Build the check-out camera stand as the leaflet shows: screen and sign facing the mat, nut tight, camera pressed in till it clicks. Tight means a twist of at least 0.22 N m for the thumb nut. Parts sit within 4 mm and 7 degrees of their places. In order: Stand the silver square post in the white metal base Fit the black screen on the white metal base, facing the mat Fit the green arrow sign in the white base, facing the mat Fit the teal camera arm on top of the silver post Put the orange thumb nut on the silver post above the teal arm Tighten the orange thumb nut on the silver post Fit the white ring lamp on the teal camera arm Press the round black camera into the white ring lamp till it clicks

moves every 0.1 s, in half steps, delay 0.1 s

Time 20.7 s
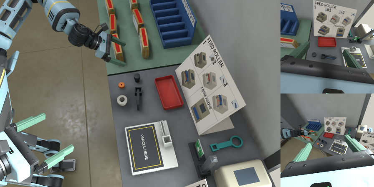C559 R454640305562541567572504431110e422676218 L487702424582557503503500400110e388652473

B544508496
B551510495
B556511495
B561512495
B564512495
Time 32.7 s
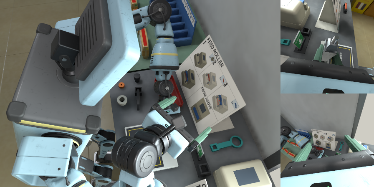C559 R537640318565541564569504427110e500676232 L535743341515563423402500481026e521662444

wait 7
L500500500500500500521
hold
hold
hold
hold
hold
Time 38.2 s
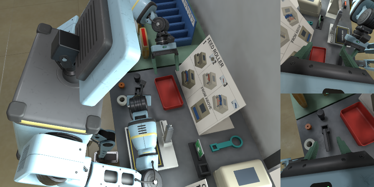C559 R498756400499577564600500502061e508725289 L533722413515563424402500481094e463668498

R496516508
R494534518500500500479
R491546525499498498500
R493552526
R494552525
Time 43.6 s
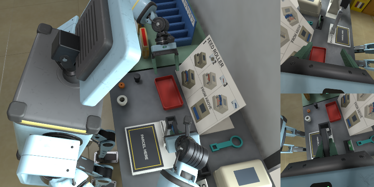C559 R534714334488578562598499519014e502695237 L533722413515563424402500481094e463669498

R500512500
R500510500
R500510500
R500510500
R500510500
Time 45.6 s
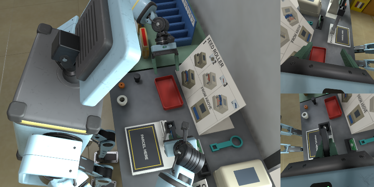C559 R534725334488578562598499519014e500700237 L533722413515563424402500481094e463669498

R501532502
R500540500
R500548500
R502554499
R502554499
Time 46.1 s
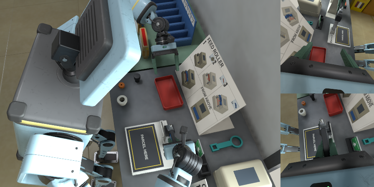C559 R534736334488578562598499520014e498704237 L533722413515563424402500481094e463669498

R499554498
R500556500
R500556500
R500554500
R499552498
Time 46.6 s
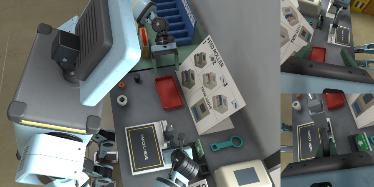C559 R534752334488577562598499520014e495712238 L533722413515563424402500481094e463669498

R502540499
R502526499
R500512497
R500508497497500500500
hold
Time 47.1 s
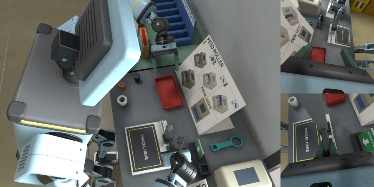C559 R535758334488576563598499520014e494714239 L533722413515563424402500481094e463669498

hold
R500500500500500500500
hold
hold
hold
R500500500500500500500
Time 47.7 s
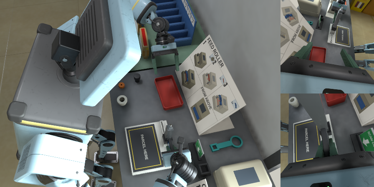C559 R535758334487576563598500520014e494714239 L533722413515563424402500481094e463669498

hold
hold
hold
R500500500500500500521
hold
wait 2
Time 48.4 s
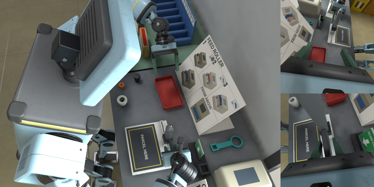C559 R535758334487576563598500520035e494714239 L533722413515563424402500481094e463669498

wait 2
R501486489496500498500 L509508483500500500461
R506470478496500498540e498490491 L520516464e543494487
R514448469499500498540e501472482 L529524447e562502479
R521434466500500500540 L538532435497500500500e573506473
R537422469500500500538 L542532424e584506462
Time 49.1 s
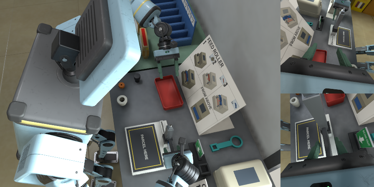C559 R537749329488578562598499520063e494709235 L538726404515563424402500481055e477668493

R548422470 L544536420497500500500e587504455
R555420472 L545534419496498498500e586504445
R553426474 L544538420497498500500
R556420474 L545536419497500500500
R555428472 L545538419
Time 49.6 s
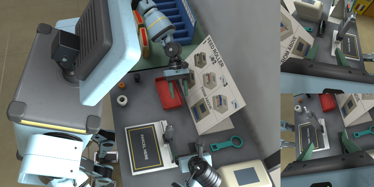C559 R549730322488578562598499520094e499700237 L549735384515561422402500481055e496670481

R556446471 L547536420499500498500
R553468474 L547534420496498498500
R544488478500500500500 L547536420
R529502485 L544536423499500498500
R514504492 L540530431499500498500
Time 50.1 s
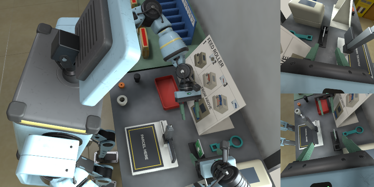C559 R563718315488578562598500520094e506694242 L561745362515559420402500481055e513680462

R503502498500500500500 L534526440
R500500500 L525518457
L516514472499500498500
L510506487
hold
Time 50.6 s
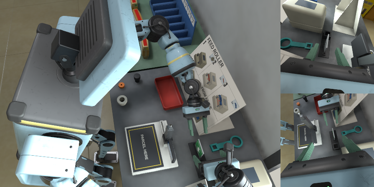C559 R565718314488578562598499520094e507693243 L569752347515558420402500482055e519688447

hold
hold
hold
L502516486
L503532472498498501478
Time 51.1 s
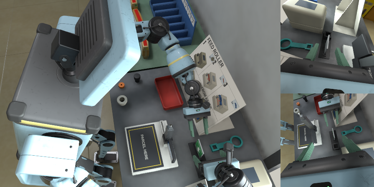C559 R565718314488578562598499520094e506693243 L570753346515557420402500482055e520689446

L503540462e511526459
L506540459e510526454
L505532468e504526463
L502520480e501520476
L503510490e501508489
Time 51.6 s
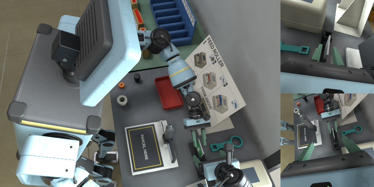C559 R565718314488578562598499520094e507693243 L571762337515557419402500481033e521696436

L500504497e502504496
hold
hold
L500500500501500502467
hold
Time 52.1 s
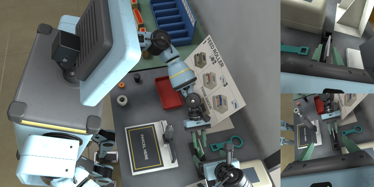C559 R565718314488578562598499520094e507694243 L571763336516557419402500481032e521697436

L500500500
hold
hold
hold
L500498500
L500480500
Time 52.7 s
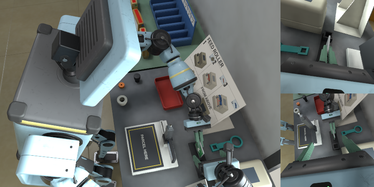C559 R565718314488578562598499520094e507694243 L571762336515558420402499481004e522696436

L500456500
L496436501
L487426500
L477416500
L464406500
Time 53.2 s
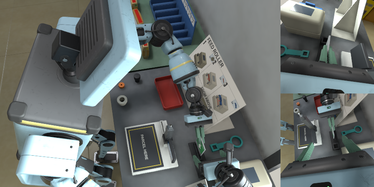C559 R565718314488578562598499520094e507694243 L568745336516557420402499480004e523680440

L450410501
L439420500500502500500
L444438500
L457454501
L476474501
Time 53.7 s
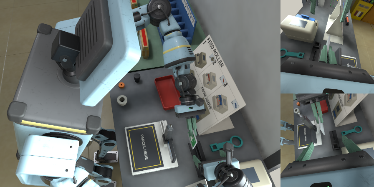C559 R565718314488578562598499520094e507694243 L556726336515557420402500481004e521659443

hold
hold
hold
B500501501
B503505509
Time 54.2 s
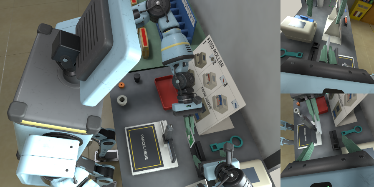C559 R565718314488578562598499520094e507694243 L554724337515557419402499481004e519655444

L500500500 B508513525
B512521540
B514527549
B515528551
B513525546
